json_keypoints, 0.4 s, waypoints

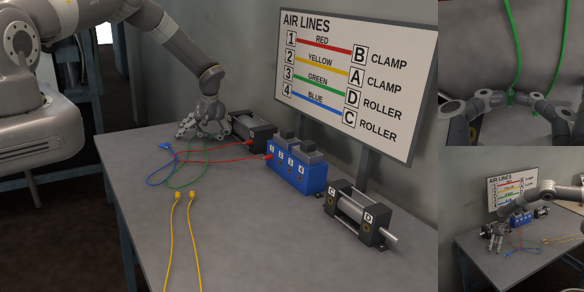R 725 334 8, 16 22 -96, -65 76 6, 7, tips 0 -17 158, 30 122 160, 0 13 160, -30 125 157. Base. Camera 0 -684 560, 54 72 -43, 80 -60 0
{"arm": {"points": [705.4, 308.2, 123.1, 733.5, 324.0, 6.7, 716.0, 344.7, 8.5], "thumb": [0.0, -17.5, 157.8], "index": [30.3, 121.6, 159.7], "middle": [0.0, 13.0, 159.8], "ring": [-30.3, 124.8, 156.6]}, "base": [0.0, 0.0, 0.000]}

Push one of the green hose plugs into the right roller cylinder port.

{"arm": {"points": [705.4, 306.1, 133.4, 731.4, 324.3, 17.2, 718.3, 339.7, 18.5], "thumb": [0.0, -5.6, 151.3], "index": [30.3, 121.7, 160.3], "middle": [0.0, -5.6, 149.1], "ring": [-30.3, 126.0, 154.9]}, "base": [0.2, 0.0, 0.000]}
